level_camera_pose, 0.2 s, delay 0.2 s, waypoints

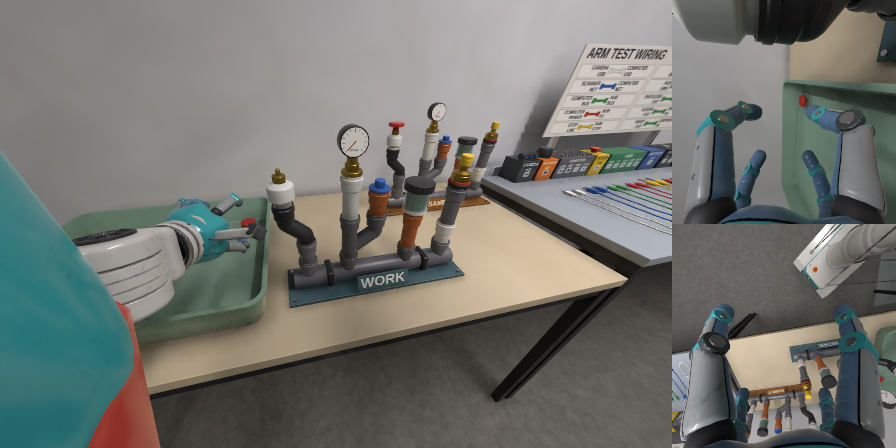R 352 -52 144, 0 100 0, -73 0 68, 126, tips 0 -73 123, 72 0 123, 0 72 123, -72 0 123. L -200 213 337, -6 33 94, 77 62 -17, 66, tips 0 40 123, 40 0 123, 0 -39 123, -40 0 123. Base. Head 43 33. Camera 406, 0 55 84, 100 0 0
R588487286500600500427500568126t500500500i500500500m500500500r500500500 L450553334494533594577562483066t500500500i500500500m500500500r500500500 B500500500 E500500

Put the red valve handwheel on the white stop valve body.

L439562352494560580581550468067t500500501m500499500 E497500
